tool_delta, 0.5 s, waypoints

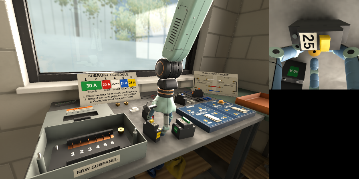R 124 305 441, 0 100 -1, -9 1 100, 34, tips 0 -25 147, 22 13 146, -21 13 147. Base. Camera 330, 1 30 95, 100 -5 0

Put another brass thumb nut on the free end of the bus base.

R500500510500500500490t500505499i497499500m503498499 B500500500
